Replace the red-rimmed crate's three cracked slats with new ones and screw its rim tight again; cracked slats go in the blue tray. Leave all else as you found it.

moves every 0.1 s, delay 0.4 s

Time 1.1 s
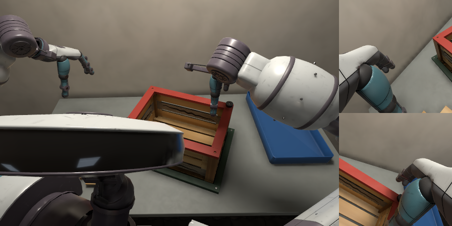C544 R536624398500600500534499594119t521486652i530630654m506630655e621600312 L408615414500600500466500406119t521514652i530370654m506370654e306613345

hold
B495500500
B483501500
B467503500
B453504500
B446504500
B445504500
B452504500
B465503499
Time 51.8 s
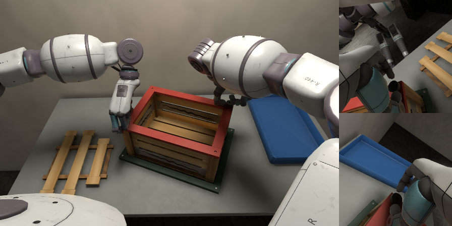C544 R551640406500600502598500482019t523530634i525586635m509555593e573558308 L453640383502600500525500597020t525470633i526413635m509446593e359583373

Rt501500499 L499500500501503501500
hold
R500500501500500500500
hold
hold
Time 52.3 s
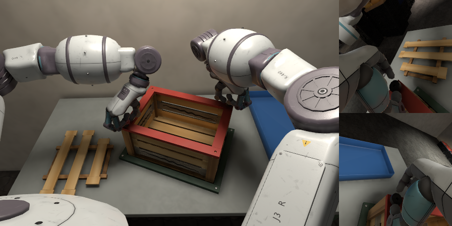C544 R550641406500600500577500437019t524530634i525586635m509555593e564564319 L453640382500600500569500572020t525470633i526413635m509446593e370578375

R500501500t500503500i500497500 Lt500497500i500503500
Rt500504500i501495500 L500501500t499495500i500505500
R501502500 L500502500
Rt500499500i501495500 Lt500497500i501505500
R500502499t500498500i500495500 L500501499t500503500i500505500
Ri500495500 L500502499
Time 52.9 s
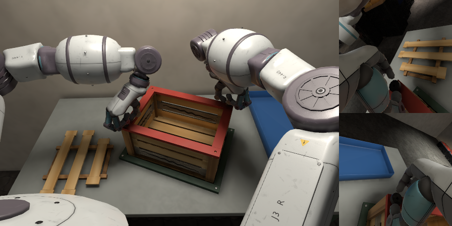C544 R550641406500600500577500436019t524530633i525586635m509555593e563564319 L454640382500600500569500572020t525470633i526413635m509446593e370578375

R500502500i499500500 Li500505500
R500502501500498501500t500503500i500499499m500500499 L499502500500498500500t500498500i500501500m500500499
R500502500500489501500t500506499i501497498m500499496 L500501501500488500500t501495499i501503498m500500497
R501501500501477500500t500507498i501494497e510488487 L501501501500476500500t501492498i501504497m500501496
R501500500501462500500m500500496 L501500501500461500500t501494498m500500496
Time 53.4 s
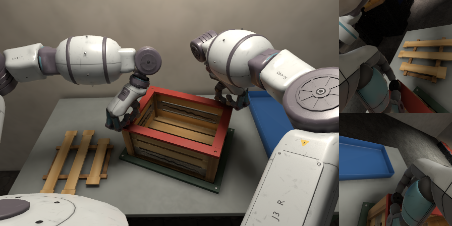C544 R550642406500600500577500437014t524531633i526578635m509555593e564564319 L454641382500600500569500572014t524468633i526421635m509446593e370578375

R501500499500450500500t500506498i501493498m500500496e533493471 L500500502500450500500t501494498i501506498m500500496
R502500499501445500500m500500496e547507465 L500499502500444499500m500500496
R502500500501444501500m500500496e555521461 L500500502500443499500m500500496
R502500500501443501500m500500496e558534459 L499499502500443499500i501507498m500500496
R502500501501443501500m500500496 L499500502500443499500
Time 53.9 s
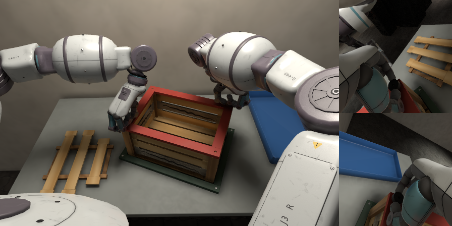C544 R550642406500600500593500463011t525535633i526577634m509554589e568561314 L454641382499600501542499591011t524465633i527423634m509446589e366578374

R502500501502444501500 L498499501500443498500i501506498m500500496
R501500501502446502500m500501497e537522459 L497499501501445498500
R501501500501451502500 L498500501501450498500
R501500501501456502500e522518473 L498500501501456498500m500499498
R501501501501460502500 L498499500500459498500
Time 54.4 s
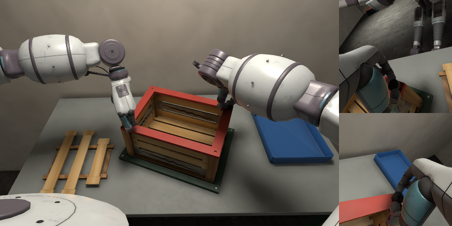C544 R551642407500600499581501559010t525535633i526577635m509554582e592571295 L454641383498600501446498584010t524465633i527422635m509446583e344578365

R501500501501463502500 L498499500500462499500
R501500501501465502500e509519494 L498500500501465499500e486488480
R500500502501466502500 L498500499501466499500
R500500502500467501500 L498500499501467499500
R501501501500468501500 L499500499501468500500
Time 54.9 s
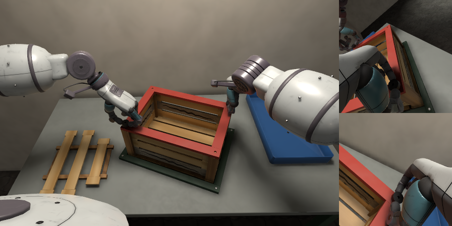C544 R551642407501600499509501600011t525535633i526578635m509555579e604581280 L453641384499600500401499513010t524464633i527422635m509445579e325575350

R501500501500468501500 L499499499501468500500e506477492
R500500501500467501500 L499500499501467501500e508483498
R500500501500465501500 L499500498501465501500e509496507
R500501501499463501500 L499500499501463501500e510506516
R500501501499461501500 L499500499501460500500e517511524
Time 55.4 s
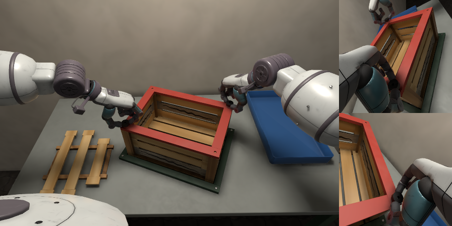C544 R551642408501600500451500587011t525535633i526578635m509555579e607591280 L453641384500600500411500454010t524464633i527422635m509445579e322566342

R499501501499456500500 L499501499501455501500e529508532
R499501501499451500500 L499501499500450501500e544490532
R499500501499447500500 L500501499500446501500e558474530
R499500500499446500500 L500500499501446502500
R499501500499456500500 L500501498501455502500
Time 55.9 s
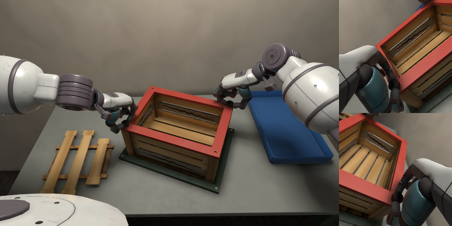C544 R550642408500600501408500540010t526535633i526578635m509555579e601600292 L452641384500600500457500410010t525464633i527422635m509445579e327565346

R499501500499467499500 L500500499501466502500e542484513
R499500500499473498500e474493521 L500500500500472502500
R499500500499474498500e475480518 L500501500499474502500
R499501500499474499500e475464513 L500501500500475501500
R499501500499474499500 L500501500500475501500
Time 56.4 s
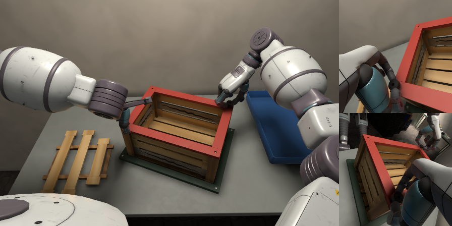C544 R550642408498600501411499455010t525536633i526578635m509555579e583602315 L452641383501600500543500410010t525464633i527422635m509445579e353555359

R500499500500479499500e475461508 L500500500500479501500e514497505
R500498501500489499500 L500498501499488500500
R501496500 L499497500
R501497500e498495499 L500496500500500500500
R500497500e498494499 L500497500i501508497m500499500
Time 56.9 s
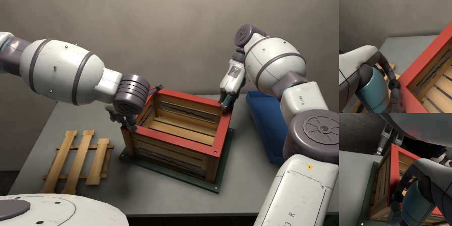C544 R549642407499600500441500419010t525536633i526578635m509555579e571591323 L452641382500600501580500439010t525464633i527422635m509445579e367551363

hold
hold
Rt499504499m500501499 L500500501
hold
hold
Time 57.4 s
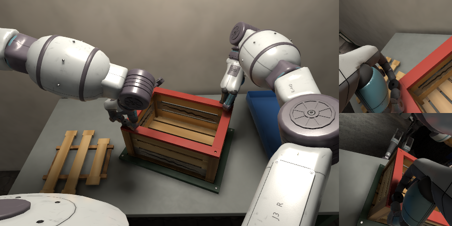C544 R550640407500600500449500414010t525536633i526578635m509555579e567583324 L452640382500600501585500448011t525464633i527422635m509445579e369551363

R500495500e497494500 L500495500
R500490500e495489500 L500489500
R500484500e493485500 L500484500500501500500
R501483501500502500500e492485500 L499482502500503500500
R502484503500507500500e494488499 L497485506500509500500
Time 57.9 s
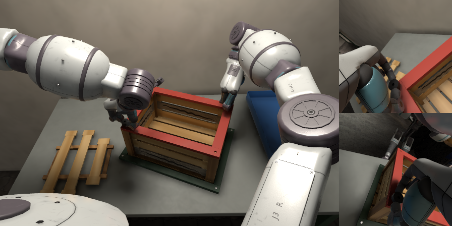C544 R550640407500600500449500414011t524535633i526578635m509556579e567583324 L452640382500600500585500448011t525464633i527422635m509444579e369551363

R503489507500513500500e498498500 L496490512500516500500
R506497511500523500500e508512499 L493499520500527500500
R508506515500531500500e513517499 L490506527500535500500
R511511518500537500500e519520495 L488510531500541500500
R511511519500541500500e525518488 L488510532500544499500
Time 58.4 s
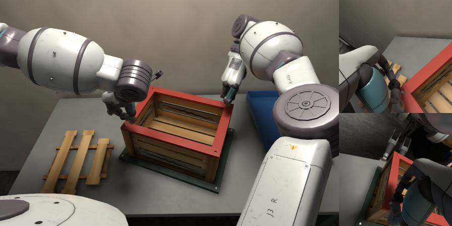C544 R550633408500600500446500416011t524535633i526578635m509556578e564576324 L452632384500600500582500443011t525464633i527422635m509444579e366548360

R512511519500543501500e531520483 L487509533501545499500
R512510519501543501500e535519480 L487509533501546498500
R512512519501542500500 L487510532501545498500
R511512519501540500500e533513475 L487511532501543498500e462525479
R509517516502536501500e529512476 L488514529501539498500e475512482
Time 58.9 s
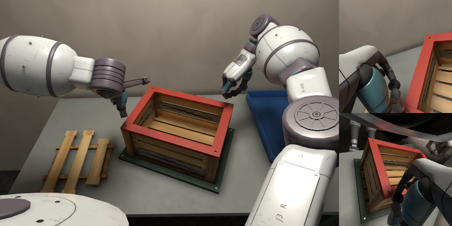C544 R554635414501600500413500451011t524535633i526578635m509556578e570584322 L448634396499600499541500409011t525464633i527422635m509444579e345559356

R509523514502531501500e525508478 L490516527501536498500e485507488
R508530511502526500500e520507483 L491524524500531499500
R505540509501520500500e515511486 L492534521500526499500
R503548507501514500500e511518492 L494545516500519498500
R502554503e507523497 L496553509500511498500
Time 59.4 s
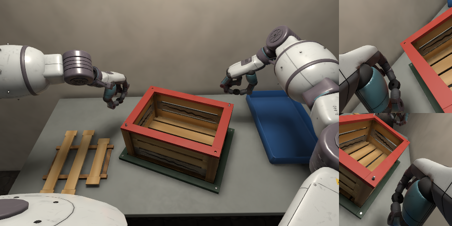C544 R560642425500600499404500528011t524535633i526578635m509556578e585591312 L441640414499600500457500410011t525464633i527422635m509444579e324573348

R501552501e504524498 L499554504500505499500
R500550499501500500500e502525500 L500554500
R500543499e501522500 L500548500
R500533500e500517500 L500539500
R499524500e499512501 L499529499
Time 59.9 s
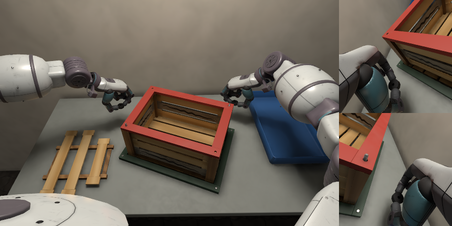C544 R563663429500600499418500557011t524535633i526578635m509556578e590598307 L438659423500600501424500435011t525464633i527422635m509444579e322582350

R499518500e499509500 L500520499t499496499i501507497
R500513500e499507501 L500514500
R500512499e500506500 L500513500
R500509500 L500509500
hold
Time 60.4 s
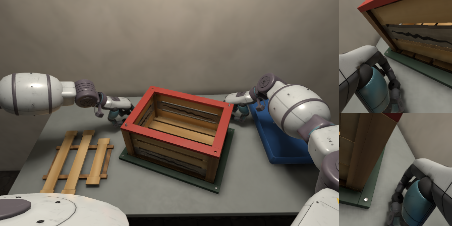C544 R563683429500600500418500557011t524535633i526578635m509556578e591609308 L438682423500600500423500436011t525464633i527422635m509444579e325588354

hold
hold
hold
Rt501503499i501496499 L500501501t500498499i500504498
R500503500t500501500i500499500 L500502501t500499500i500501500
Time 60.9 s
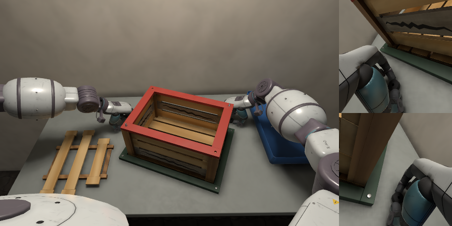C544 R563688429500600500418500557011t524535633i526577635m509556578e590611308 L438687423500600501423500436011t524465633i526422635m509444579e326590355

Rt500499500i500501500 Lt500501500i500499500
hold
Rt500498500i500501500 L500500500t500501500i500499500
Ri500501500 Lt500502500
Rt500494501i499505501 Lt500506501i500496500
R500501500t500491500i498512500m500499506 L500499500t501509500i499490499m500501506
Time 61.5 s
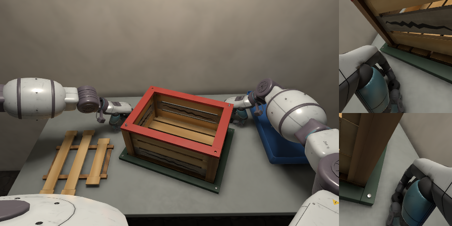C544 R563688429500600500418500557012t524534633i526579635m509556578e590611308 L438688423500600501423500436013t524465634i526421636m509444579e326590355

R500496500t500487502i498515501m500498509 L500494500t501508500i499489499m500500507
R500490500t500490500i498514500m500499510 L501487501t501503499i499493500m500500507
R500479499t500498500i499506501m500500507 L501476501m500500507
R500470498500501500500t500504499i500499500m500500505e503481496 L500467500m500501506
R500462496500504500500i500496500m500500504 L500459499m500501505
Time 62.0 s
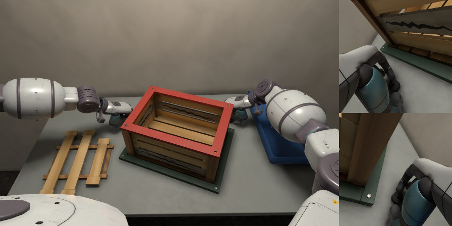C544 R563688429500600500418500557023t524527633i525586634m509555582e590611308 L438687423500600501423500436023t524473634i526414635m509445582e326590355

R500458492500506500500 L500453500
R501455487500509500500t500501500i500498500e515468477 L500448500m500500502
R500452484500512500500e516464474 L502446499
R499450482500514500500e515463471 L506447494500498500500e499485493
R499451480500515501500e513463470 L512451488500496500500e502483495
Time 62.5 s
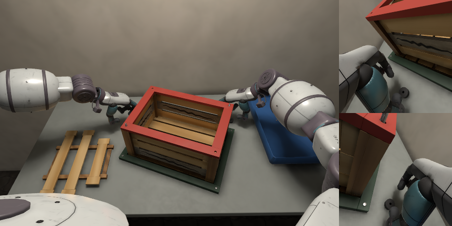C544 R563674428500600500420500560028t524525633i524592635m509554592e592604306 L438672423500600501423500436027t524474633i525409635m509446592e324586352

R500455475500518501500e513461465 L521461479499494501500e507480499
R500459471500522500500e515464459 L529467473500493501500
R499467464499526500500e515469456 L534477467500492501500
R499474461499529500500e511466454 L536484464500490500500
R498482461500529500500e508468456 L536490464500490500500
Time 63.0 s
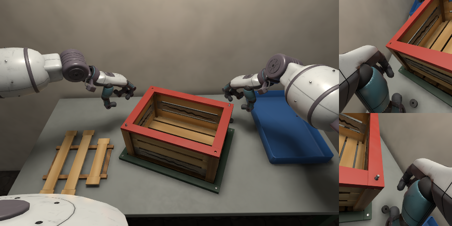C544 R562652420500600500434500575027t524526633i525591635m509554593e599586292 L441648421500600501425501434027t524474633i525409635m509446593e322578348

R497489462500529500500e509482462 L535492466500491500500
R497494461499530501500e513500467 L536493466499491500500
R499496459499531500500e515513472 L539493464499490500500
R500495458499532500500e515520477 L540493462500490500500
R499492457499533500500e513523484 L539492462500490500500
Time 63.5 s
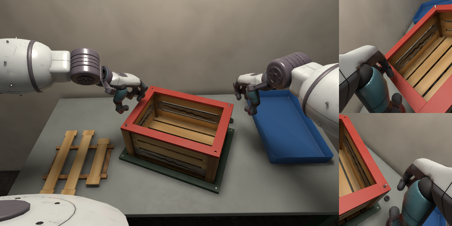C544 R561636400500600501480499598027t524526633i525591635m509554593e605568269 L459635402500600501438501422027t525474633i525409635m509446593e331565350

R498488457499534500500e510522491 L537494463500490500500e546474509
R498486457499533499500e507519497 L535497466500490500500e545487514
R498484461498530499500e504516503 L530503471499492500500e539501519
R499482467498526500500e502512507 L524508477499493500500e533510521
R498485476497520500500e499506508 L516511485e524511517
